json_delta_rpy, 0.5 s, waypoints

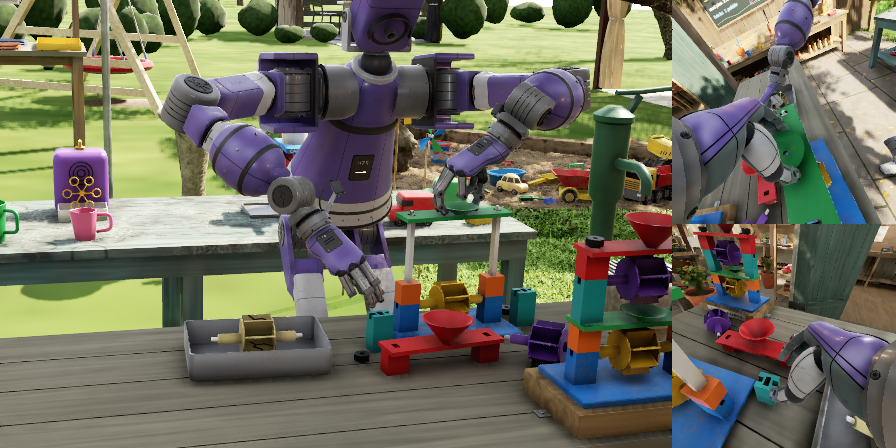R 577 -180 112, -3 50 -87, 100 7 0, 44, tips 15 17 125, 24 76 125, 6 76 125, -10 40 66. L 524 13 252, -18 -3 -98, -15 99 0, 56, tips 15 -10 124, 24 -82 125, 6 -81 125, -10 -42 56. Base. Camera 2097 -772 665, -91 32 -25, 32 95 4

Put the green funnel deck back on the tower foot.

{"right": {"position": {"x": -0.1, "y": 0.0, "z": 0.0}, "thumb": {"thumb_x": 0.1, "thumb_y": -0.5, "thumb_z": 0.0}, "index": {"index_x": 0.2, "index_y": 0.5, "index_z": 0.0}, "middle": {"middle_x": 0.0, "middle_y": 0.5, "middle_z": -0.1}, "ring": {"ring_x": 0.0, "ring_y": 0.3, "ring_z": -0.3}}, "left": {"position": {"x": 0.0, "y": -0.2, "z": -5.9}, "grip": 0.44, "thumb": {"thumb_x": 1.2, "thumb_y": -22.3, "thumb_z": -2.8}, "index": {"index_x": -1.2, "index_y": 13.3, "index_z": -1.9}, "middle": {"middle_x": -0.1, "middle_y": 9.9, "middle_z": -1.9}, "ring": {"ring_x": 0.0, "ring_y": 0.8, "ring_z": 0.5}}, "base": {"forward": 0.0, "left": -0.1, "turn_left": 0.0}}
